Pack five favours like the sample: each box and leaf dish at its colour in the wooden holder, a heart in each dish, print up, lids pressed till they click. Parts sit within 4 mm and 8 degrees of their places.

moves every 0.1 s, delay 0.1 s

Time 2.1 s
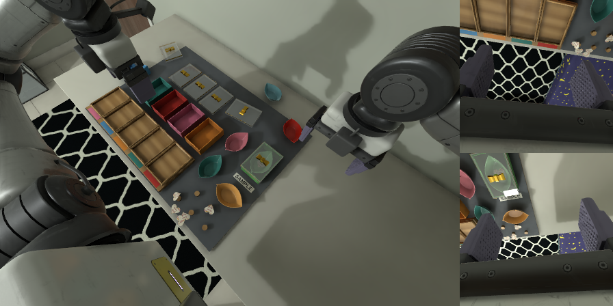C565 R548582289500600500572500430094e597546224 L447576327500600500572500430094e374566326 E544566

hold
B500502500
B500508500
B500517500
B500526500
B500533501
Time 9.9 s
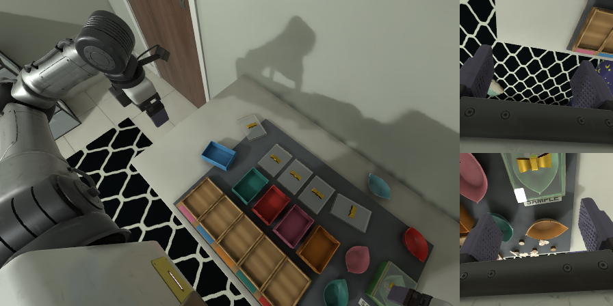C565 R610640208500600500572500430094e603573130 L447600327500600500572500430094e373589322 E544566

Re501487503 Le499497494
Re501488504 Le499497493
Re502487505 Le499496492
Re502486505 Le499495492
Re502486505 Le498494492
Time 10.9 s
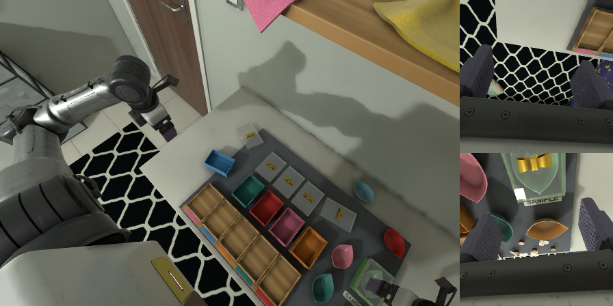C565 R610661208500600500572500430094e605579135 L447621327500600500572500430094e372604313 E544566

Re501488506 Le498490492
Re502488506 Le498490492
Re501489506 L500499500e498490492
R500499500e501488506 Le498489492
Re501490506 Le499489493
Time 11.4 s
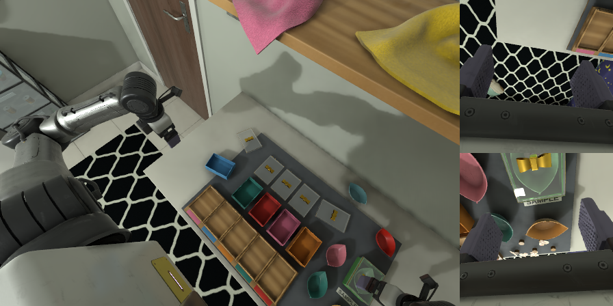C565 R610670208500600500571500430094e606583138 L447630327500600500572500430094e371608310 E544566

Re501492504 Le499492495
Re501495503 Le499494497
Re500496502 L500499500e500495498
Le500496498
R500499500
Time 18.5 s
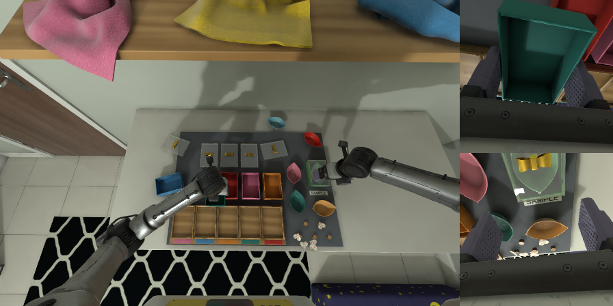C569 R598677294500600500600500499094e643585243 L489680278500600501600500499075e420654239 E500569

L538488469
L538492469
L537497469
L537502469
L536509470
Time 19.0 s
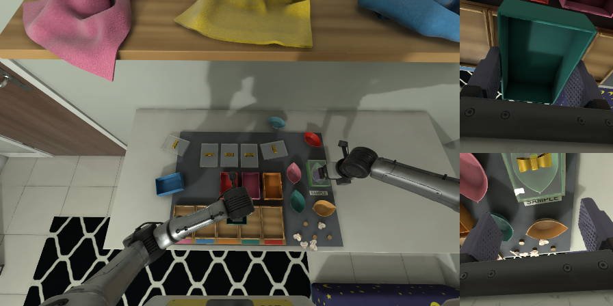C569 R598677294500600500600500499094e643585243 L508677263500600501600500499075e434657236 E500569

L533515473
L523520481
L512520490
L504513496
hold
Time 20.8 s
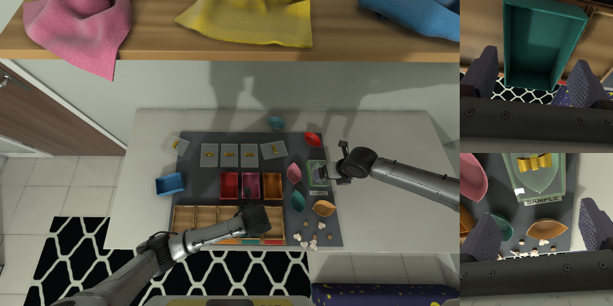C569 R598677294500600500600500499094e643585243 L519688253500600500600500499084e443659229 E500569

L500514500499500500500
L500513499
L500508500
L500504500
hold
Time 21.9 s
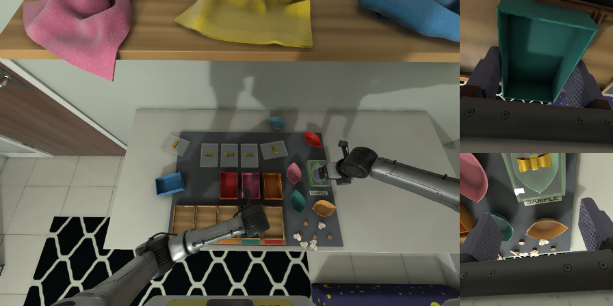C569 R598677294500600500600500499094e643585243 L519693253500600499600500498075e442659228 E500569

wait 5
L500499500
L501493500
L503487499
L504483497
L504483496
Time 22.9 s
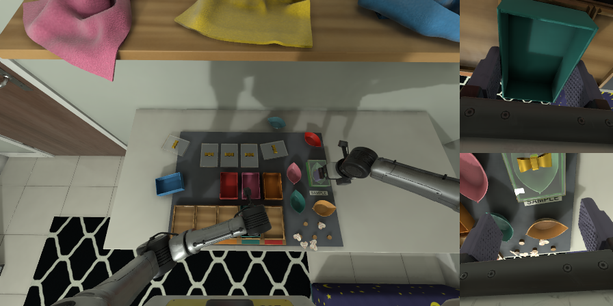C569 R598677294500600500600500499094e643585243 L520690253500600499600500498075e443659228 E500569

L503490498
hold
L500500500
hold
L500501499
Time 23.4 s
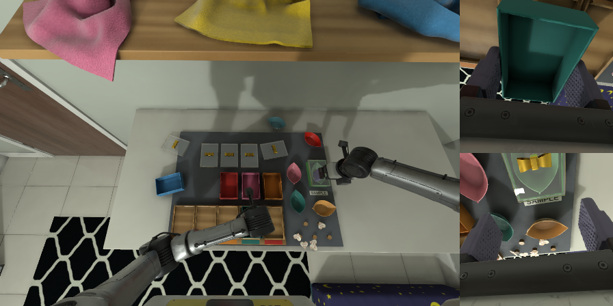C569 R598677294500600500600500499094e643585243 L521686252500600499600500499075e445659228 E500569

L500511500
L500521500
L500521500
L500515500
L500510500
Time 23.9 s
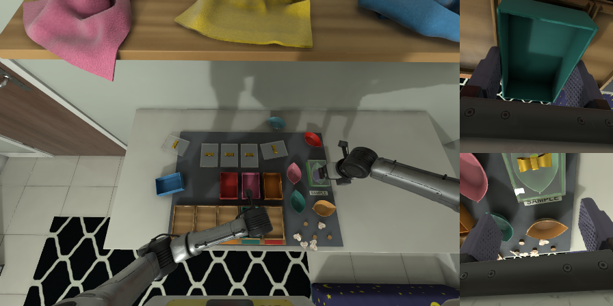C569 R598677294500600500600500499094e643585243 L521694252500600499600500498075e444660227 E500569

L500506500500500500506
L500503500
L500501500
hold
hold
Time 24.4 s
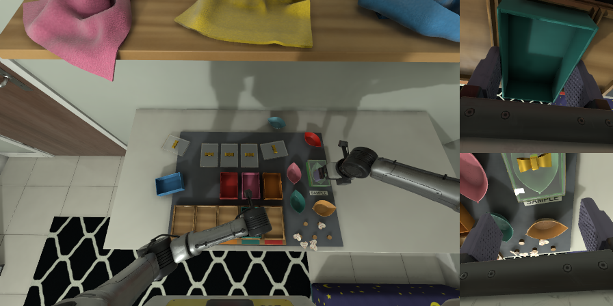C569 R598677294500600500600500499094e643585243 L521696252500600499600500498076e444660226 E500569

hold
L500498500
L500490500e500499505
L499481502500500500503
L491479515
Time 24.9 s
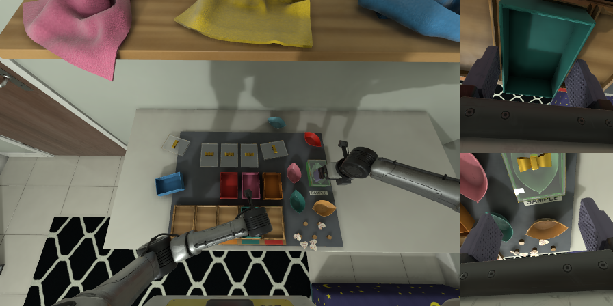C569 R598677294500600500600500499094e643585243 L521693252500600499600500499084e444660227 E500569

L483483528
L478491537
L476498541
L476502541
L476504541
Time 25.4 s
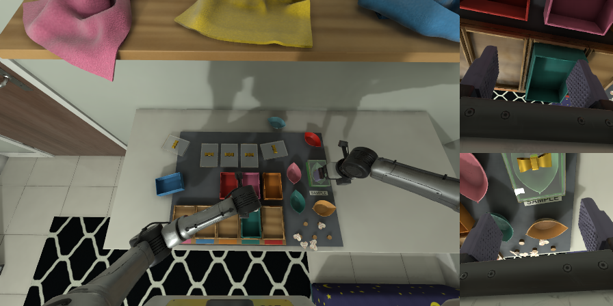C569 R598677294500600500600500499094e643585243 L509687271500600499600500498084e437657237 E500569

L476507540e483491520
L478510538
L483512530501500500500
L489512519
L494508508
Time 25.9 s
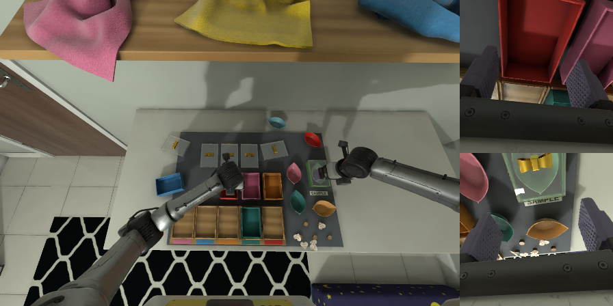C569 R598677294500600500600500499094e643585243 L499693289500600500600500498084e430653245 E500569

hold
hold
hold
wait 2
L501508500
L501514500
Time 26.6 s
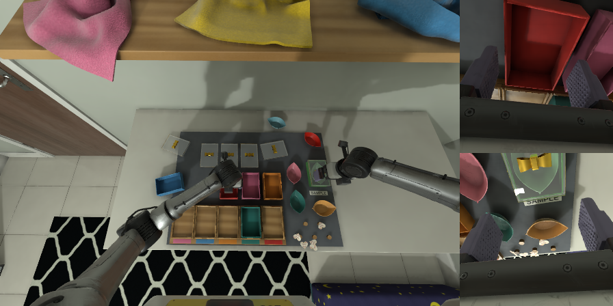C569 R598677294500600500600500499094e643585243 L498693290500600500600500498084e430653245 E500569

L500513500
L500509500
L500505500
hold
hold
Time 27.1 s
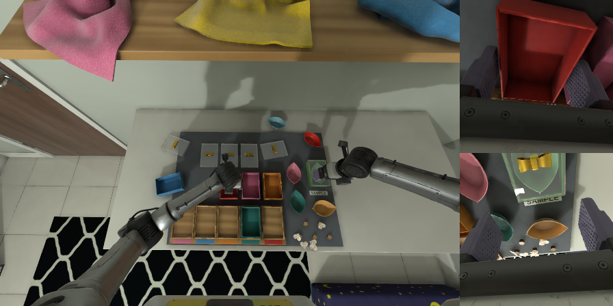C569 R598677294500600500600500499094e643585243 L499699290500600500600500498084e431654244 E500569

L500500500500500500489
hold
hold
hold
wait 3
L500500500500500500497
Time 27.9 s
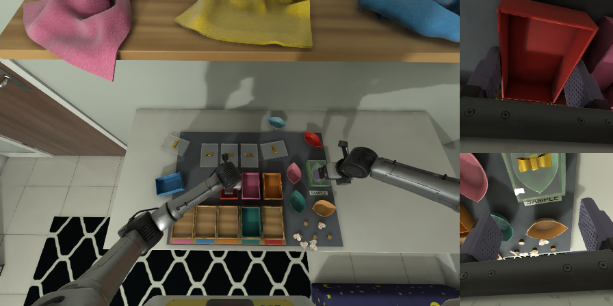C569 R598677294500600500600500499094e643585243 L499699290500600500600500498075e431654244 E500569

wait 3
Le492493514
Le485486526
Le484482530
Le486481530
Le488479530
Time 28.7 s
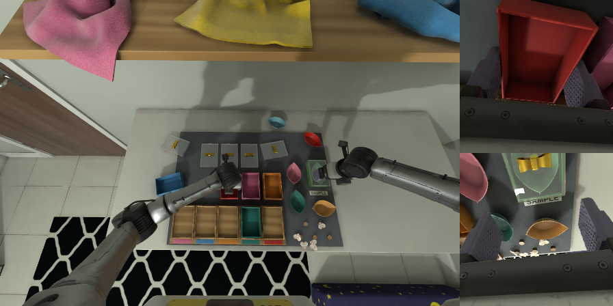C569 R598677294500600500600500499094e643585243 L499699290500600500600500498075e424647256 E500569

Le491478529
Le493477529
Le496476528
Le498474528
L500498500e500474526
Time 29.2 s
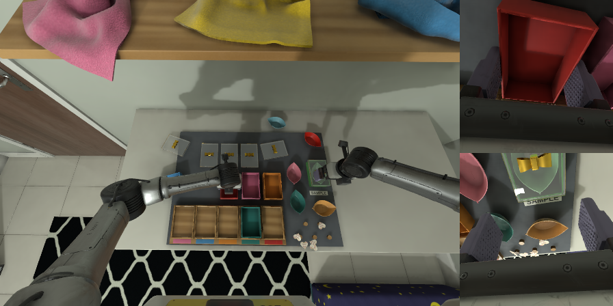C569 R598677294500600500600500499094e643585243 L499699290500600500600500498075e421636269 E500569

L501489500e499481518
L504478497e499489510
L513469488e505493507
L524464480e515496507
L534467473e526500506
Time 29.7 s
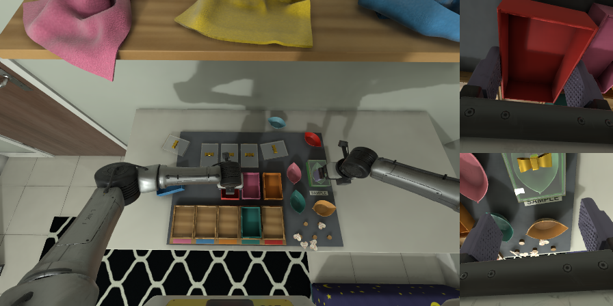C569 R598677294500600500600500499094e643585243 L502689286500600500600500498075e424627278 E500569

L538474469e534501505
L540481466e540500505
L541486465e543503501
L542492465e545507494
L543498464e546509488
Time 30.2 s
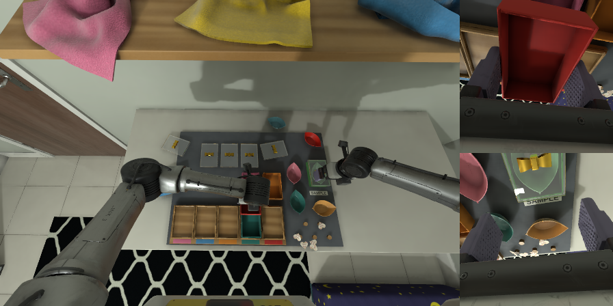C569 R598677294500600500600500499094e643585243 L521677271500600500600500498075e440628280 E500569

L542506465e545511484
L539514467e541512481
L528521476e528514479
L516523486e515513480
L505515495
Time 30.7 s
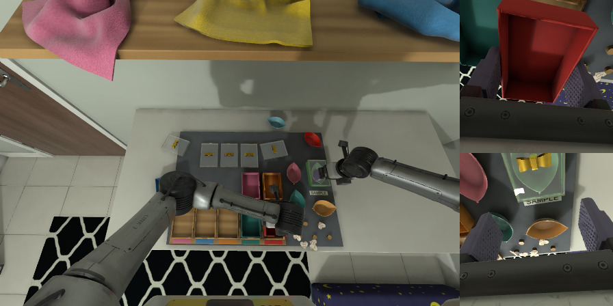C569 R598677294500600500600500499094e643585243 L542682253500600500600500498075e462634271 E500569

L501505499
hold
hold
L500511500
L500521500
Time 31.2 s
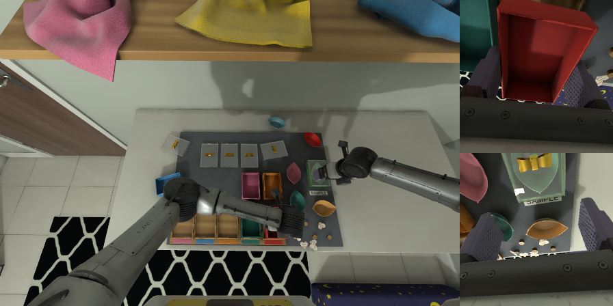C569 R598677294500600500600500499094e643585243 L544687252500600500600500498075e464636267 E500569

L499521500
L499516500
L500510500
L501506500500500500506
hold
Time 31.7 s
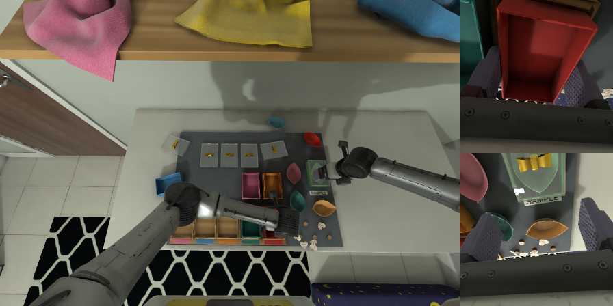C569 R598677294500600500600500499094e643585243 L544696252500600500600500498075e464639265 E500569

L500501500
hold
hold
hold
L500498500
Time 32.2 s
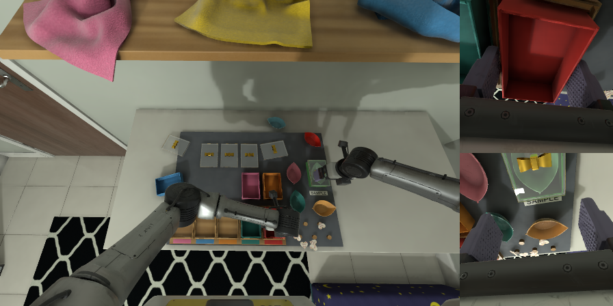C569 R598677294500600500600500499094e643585243 L544696251500600500600500498081e464639264 E500569

L500490500
L499481503500499500503
L492479515
L484483528e483488520
L478491537
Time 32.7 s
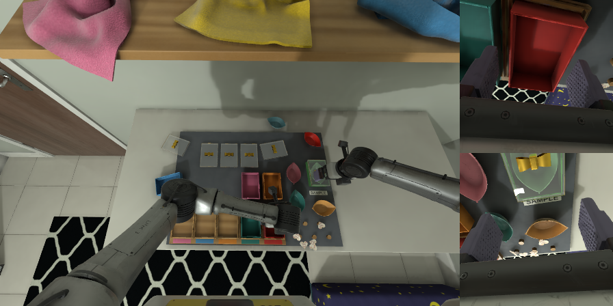C569 R598677294500600500600500499094e643585243 L540688258500600500600500499084e459635270 E500569

L477498540
L477502541
L477505541500501500500
L477507541
L479510538e483491509
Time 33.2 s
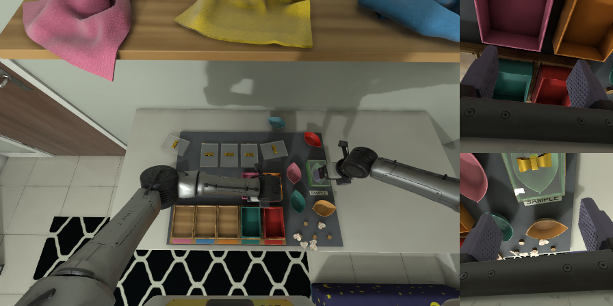C569 R598677294500600500600500499094e643585243 L529688278500600500600500498084e449632276 E500569

L484512530
L489512520
L494508509
hold
hold
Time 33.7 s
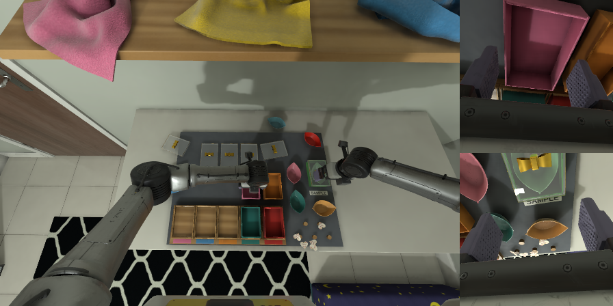C569 R598677294500600500600500499094e643585243 L522694290500600500600500498084e443629278 E500569

hold
L501507499
L501514500
L500514500500499500500
L500509500
L500504500
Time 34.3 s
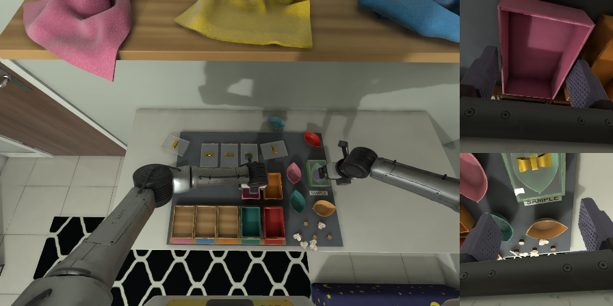C569 R598677294500600500600500499094e643585243 L523698290500600500600500499084e445631277 E500569

hold
hold
L500500500500500500489
hold
hold
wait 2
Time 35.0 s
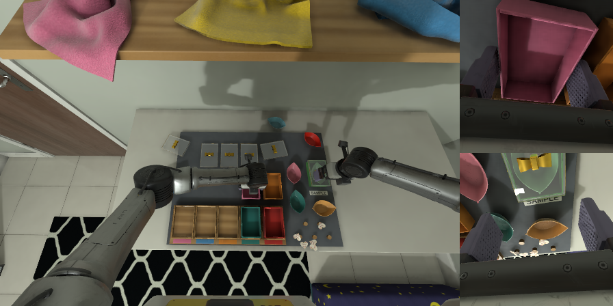C569 R598677294500600500600500499094e643585243 L523699289500600500600500499076e445632276 E500569

hold
hold
L500500500500500500497
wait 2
L499495499
L497485498
L488476495
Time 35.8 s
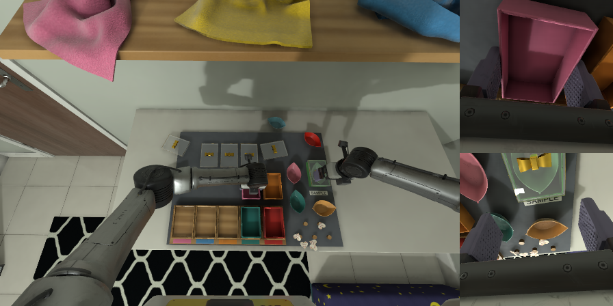C569 R598677294500600500600500499094e643585243 L523698289500600500600500499075e444631277 E500569

L476470489e470490509
L466470483
L460474479
L457479477
L455483476
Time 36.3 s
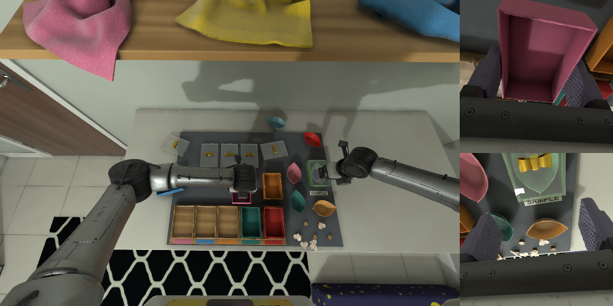C569 R598677294500600500600500499094e643585243 L506682281500600500600500499075e422627279 E500569

L454487476e455492491
L454490476e455490489
L453492476
L453495474
L453499474
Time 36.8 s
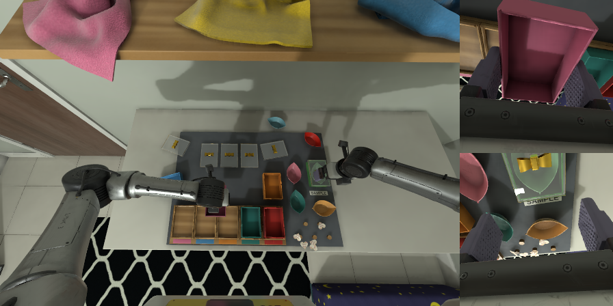C569 R598677294500600500600500499094e643585242 L484676270501600500600500499075e402623273 E500569

L453502476
L454508476e457486472
L455514476
L463519481
L476522487
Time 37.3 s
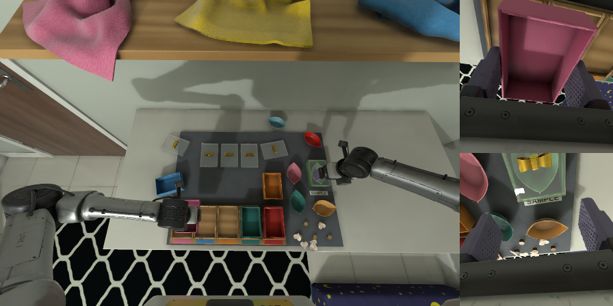C569 R598677294500600500600500499094e643585242 L458679256500600500600500499075e378617258 E500569

L489518495
L497509499
hold
hold
hold
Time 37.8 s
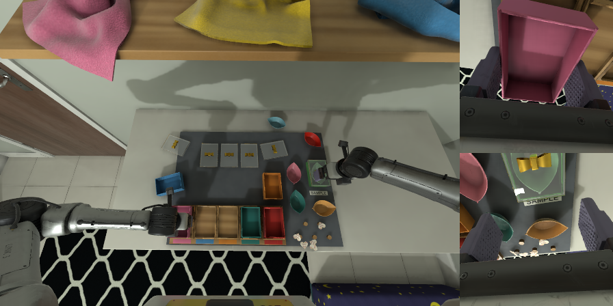C569 R598677294500600500600500499094e643585243 L451686253500600500600500499075e373616252 E500569

L501511500
L500521499
L500521499
L500515500
L500510501
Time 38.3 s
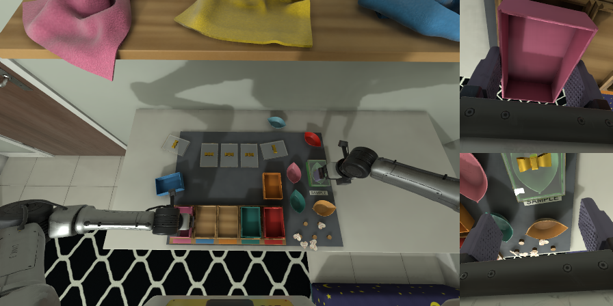C569 R598677294500600500600500499094e643585243 L452693253500600500600500499075e374619251 E500569

L500506500500500500506
L500503499
hold
hold
L500499500e501498503
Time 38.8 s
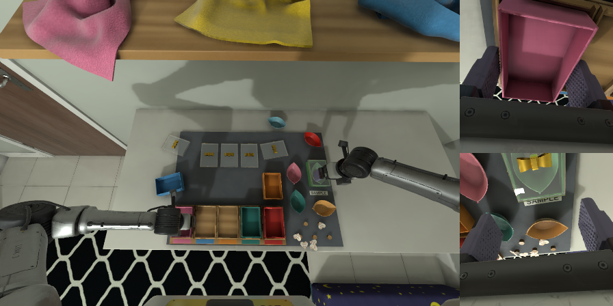C569 R598677294500600500600500499094e643585243 L452696253500600500600500499081e375620250 E500569

L500490500500501500500e499494504
L499481503500504500503e495490505
L492482516501518499500e491480509
L485487529501532498500e488471513
L480493539501537497500e488467513
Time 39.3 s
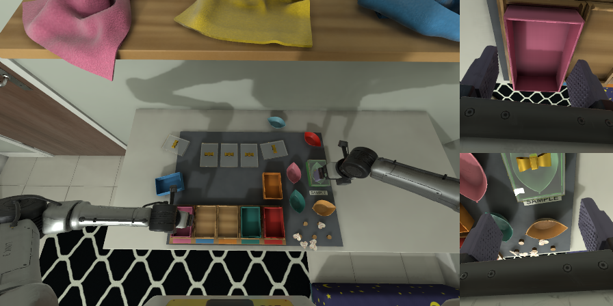C569 R598677294500600500600500499094e643585243 L449689257501600501598499480084e373615253 E500569

L478497542501537497500
L478500543501537497500
L478503544502537497500
L479505543503537497500
L480507539503536497500
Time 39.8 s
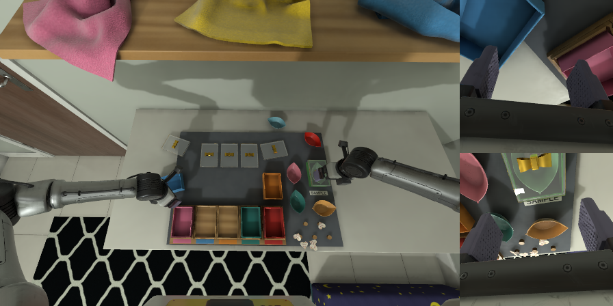C569 R598677294500600500600500499094e643585243 L438689280507600500562496421084e369600259 E500569

L485511529503531498500e505490512
L491513518503523499500
L497509508501512499500
L499504502500504500500
hold
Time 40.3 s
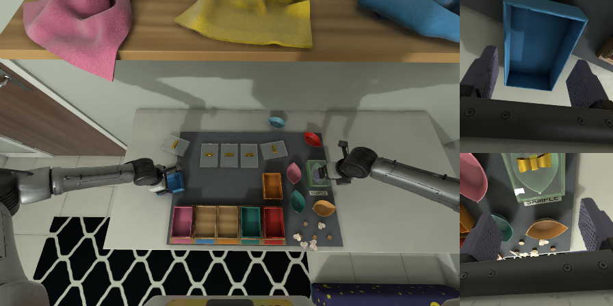C569 R598677294500600500600500499094e643585243 L432694292511599500524497403084e371596264 E500569

hold
L500507499
L500513499
L501512499
L501508500500500500489
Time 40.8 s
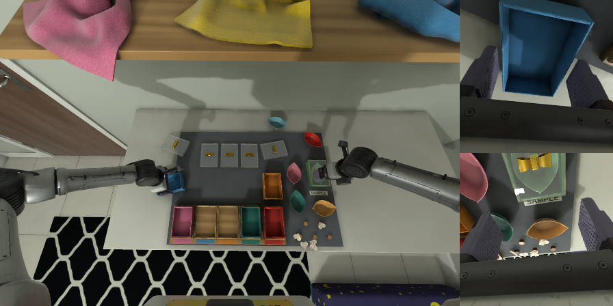C569 R598677294500600500600500499094e643585243 L432698292510599500524497403084e372597264 E500569

L500504500
hold
hold
hold
hold
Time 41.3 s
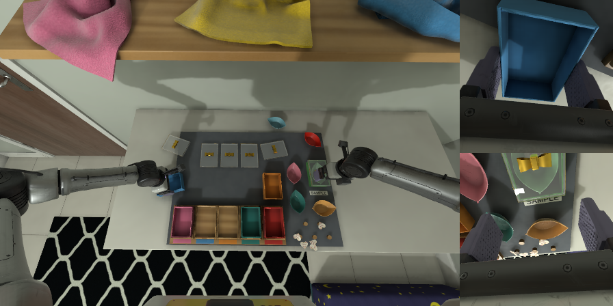C569 R598677294500600500600500499094e643585243 L432699292510599500524497403076e373599265 E500569

hold
L500500500500500500497
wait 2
L500499500
L502490498500497500500
L505480495499492501500
L513473487498484501500
L523469479498477502500
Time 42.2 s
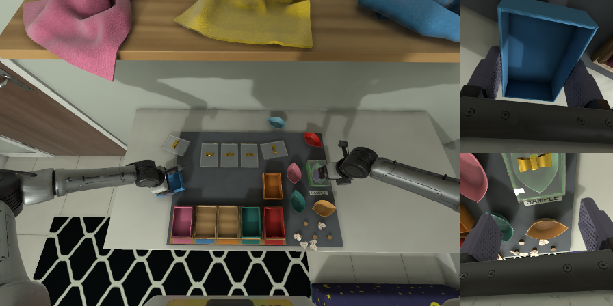C569 R598677294500600500600500499094e643585243 L434693290509600500533497406075e371597264 E500569

L531471472498473502500
L535475468498471502500e508509505
L538481466498471502500
L539486465498471502500
L539491464498470502500
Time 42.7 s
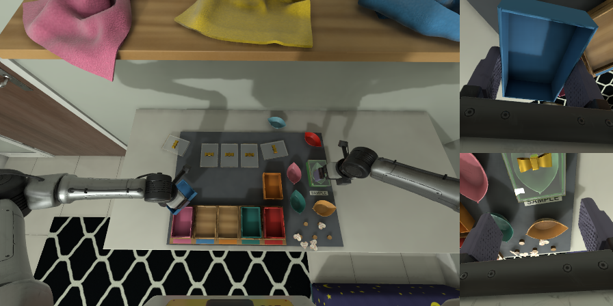C569 R598677294500600500600500499094e643585243 L454679271505600501579496438075e375603265 E500569

L539496464498469502500
L539504465499468503500
L537512467499469503500e537543499
L527518475499474501500e528534493
L515521486500481501500
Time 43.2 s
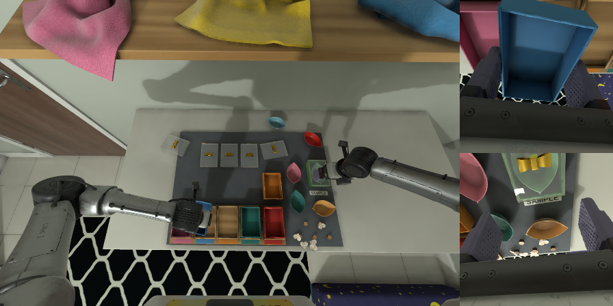C569 R598677294500600500600500499094e643585243 L473682254501600500599499490075e392624265 E500569

L505514494500490501500
hold
L500500501
hold
L500502500
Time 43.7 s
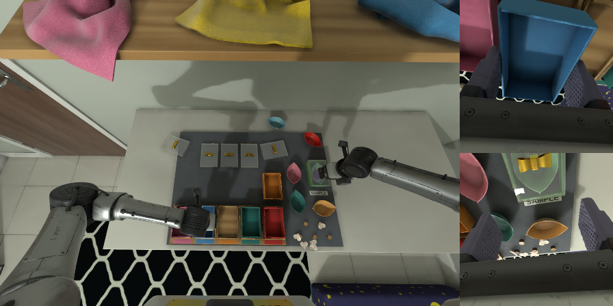C569 R598677294500600500600500499094e643585243 L475686252500600500600500499075e395628263 E500569

L500511500
L500520501
L500521501
L500516501
L500510500
